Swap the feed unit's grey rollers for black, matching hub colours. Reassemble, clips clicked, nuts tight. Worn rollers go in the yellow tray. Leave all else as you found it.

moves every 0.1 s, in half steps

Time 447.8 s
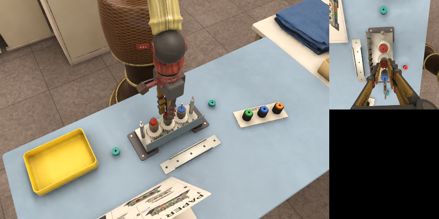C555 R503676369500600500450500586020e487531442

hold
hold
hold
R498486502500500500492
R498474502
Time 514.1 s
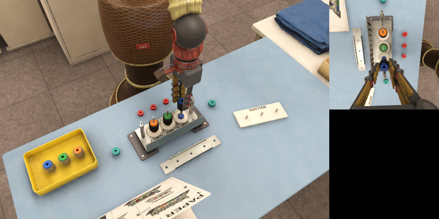C555 R515670376500600501450499586030e492527448

R498508502
R498508502
hold
hold
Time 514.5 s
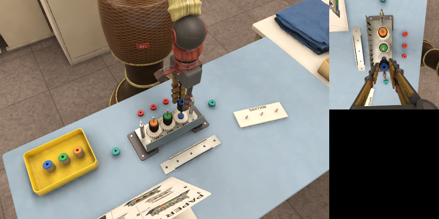C555 R515671376500600500450500586030e492528448

R496502502
R496498502
hold
R494498500
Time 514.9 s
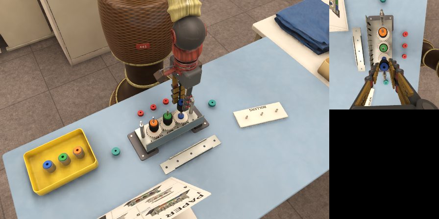C555 R514671376500600500450499586030e492528448

hold
R496496502
R496500502
R496502502
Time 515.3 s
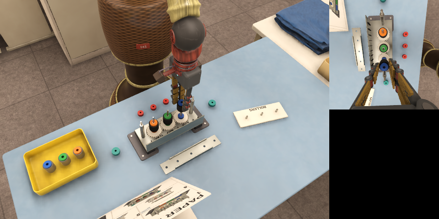C555 R514672376500600500450500586030e491528448

hold
hold
hold
R498512502
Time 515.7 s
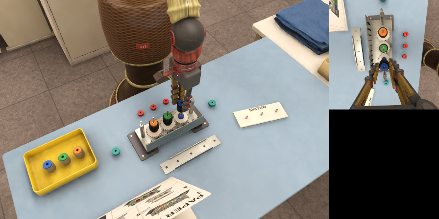C555 R514672376500600500450500586030e491528447

R500526504
R500536504
R500532502
R498524502
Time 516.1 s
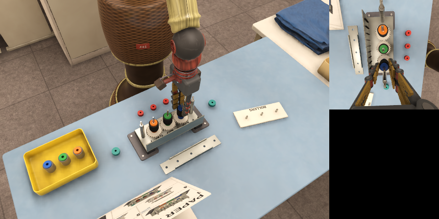C555 R515680376499600501450499586030e493532444

R498516504498500498516
R498506502
R498502502500500500500
R498502502
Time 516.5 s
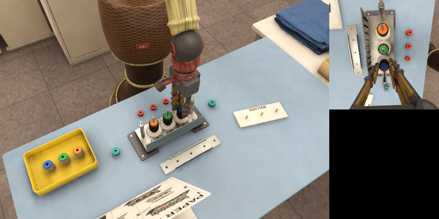C555 R514682376500600500450500586033e493533443

hold
hold
hold
hold
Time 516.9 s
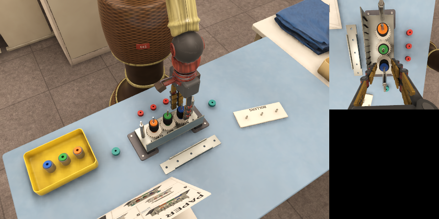C555 R514682376500600500450500586046e493534443

hold
hold
R498478502
R498458502
R498430502
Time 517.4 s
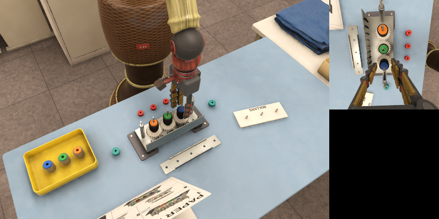C555 R515678376500600500450500586046e493531445

R496420506500500500489
R491426512
R485446527
R469474551
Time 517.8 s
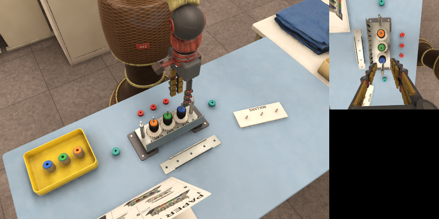C555 R513664379500600500450500586044e490523453

R458498570
R452526580
R454546576
R465570558
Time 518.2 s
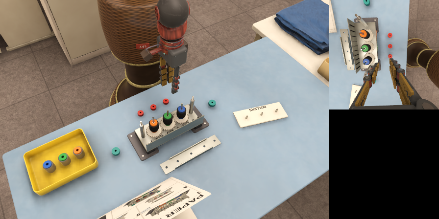C555 R504669394500600500450500586035e486519460

R478584539
R487586521
R494574510
R496552504
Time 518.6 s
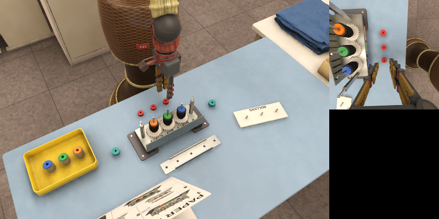C555 R501686399500600501450499586035e487527452

R498530502
R498512502
R498504504
hold
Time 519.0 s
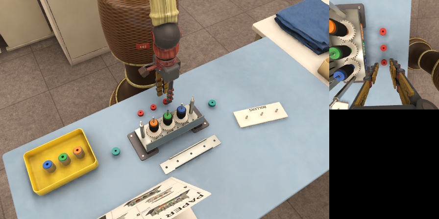C555 R501691399500600500450500586035e488530450

hold
R498498500
hold
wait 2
R500510502
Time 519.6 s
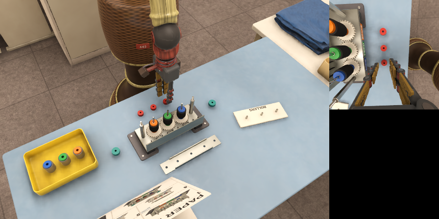C555 R501691399500600500450500586035e488531449

R500522502
R500528502
R498522500500500500479
R498514502
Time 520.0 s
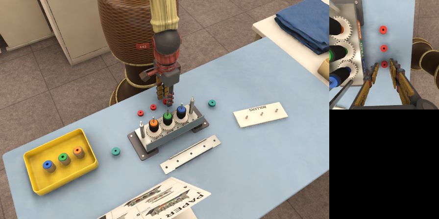C555 R502697399500600501450499586035e489534446

hold
hold
hold
R498498502
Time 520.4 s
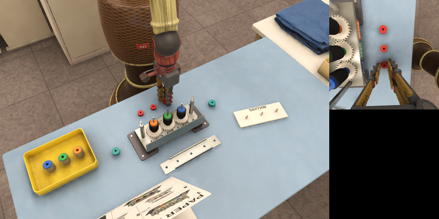C555 R502698399500600500450500586020e489535446

hold
hold
R498498502500500498492
hold
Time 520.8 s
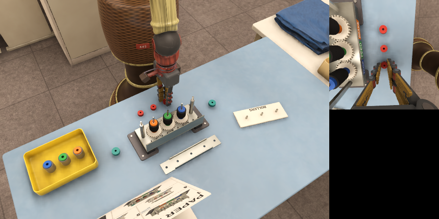C555 R502698399500600500450500586019e489535446

hold
hold
R498480502
R498460502
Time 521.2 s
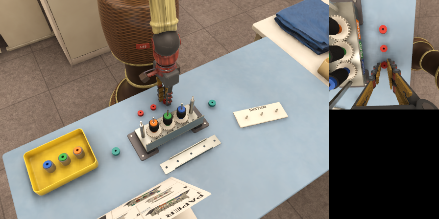C555 R502697399500600501450500586019e488534446

R498430500
R498410500
R502398494
R509398484
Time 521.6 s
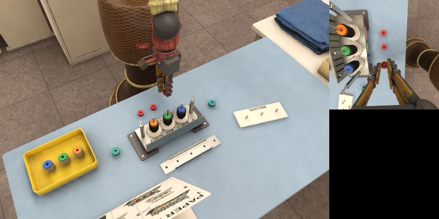C555 R502680399501600500450501586019e486524456

R520406465
R529420447
R537444432
R542464424500500500500
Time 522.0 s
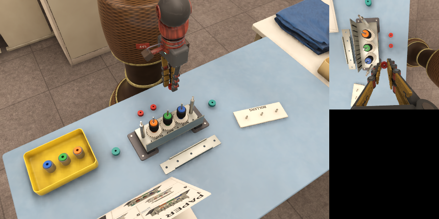C555 R507664389500600501450500586019e487519459

R540484430
R531500445
R518514469
R507518488
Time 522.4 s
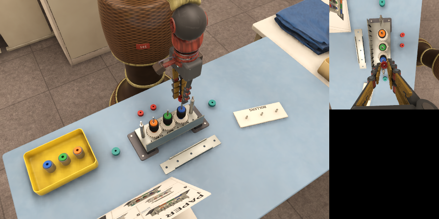C555 R514664376500600501450499586019e491524451

R500512500
hold
hold
hold
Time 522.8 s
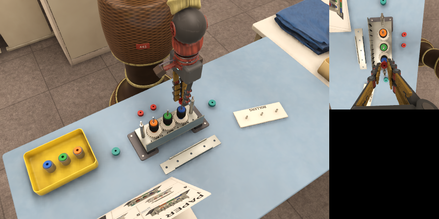C555 R515666376500600500450500586019e491525450

R498502502
R498504500
R498504502
R498502502
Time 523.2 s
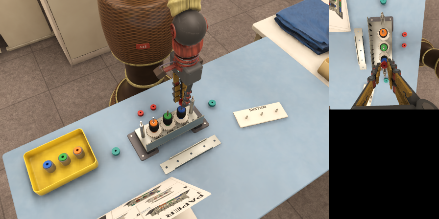C555 R515667376500600500450500586019e491526450

R498502502
R498502502
R498502502
hold
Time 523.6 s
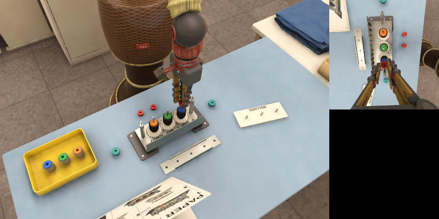C555 R515669376500600500450500586019e491527449

hold
hold
R498508502
R498520502
R498530502
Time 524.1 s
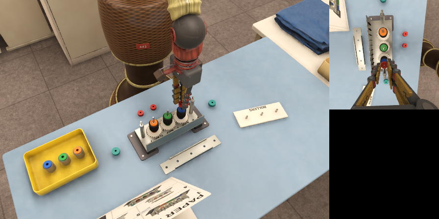C555 R515671376500600500450500586019e492528448

R498528502
R498524502
R498518502
R498516502
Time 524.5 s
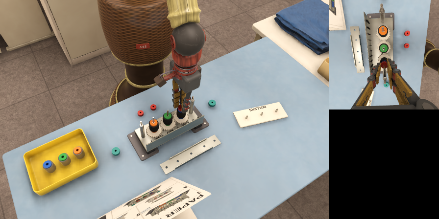C555 R515676376500600500450500586019e492530446

R498520502
R498522502
R498522502500500500500
hold
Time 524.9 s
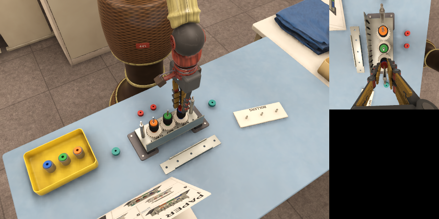C555 R515676376500600500450500586019e493531445

hold
R498510502
R498500502
R498496502
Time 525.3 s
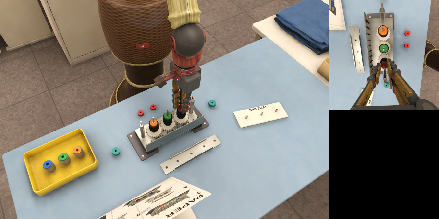C555 R515676376500600500449499586019e493531445

R498492502
R498490502
hold
hold
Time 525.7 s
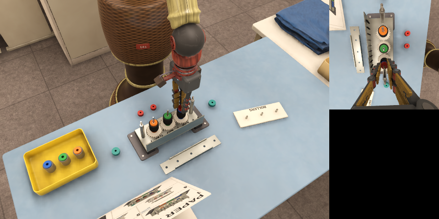C555 R515676376500600500449500586019e492530446

R498492502
R498494502500500500516
hold
hold
hold
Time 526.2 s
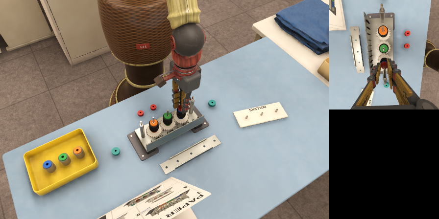C555 R515676376500600500449500586022e492530446

hold
hold
hold
hold
R498494502
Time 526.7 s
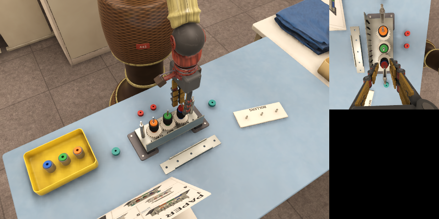C555 R515676376500600500449500586035e492530446

R498476504
R498456504
R492438506
R479438513
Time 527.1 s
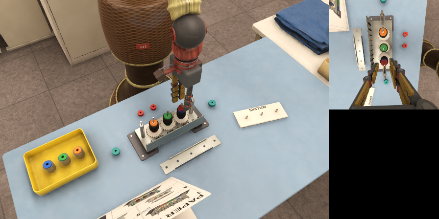C555 R514669376500600500449500586035e491526450

R454458530
R430486547
R413514556
R413534554
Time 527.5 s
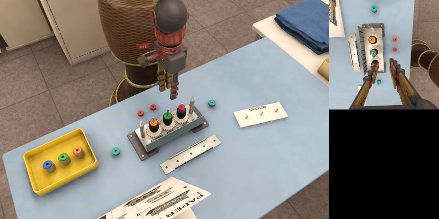C555 R502664384500600500450501586035e484520457

R427564548
R446584535
R469594522
R486586509
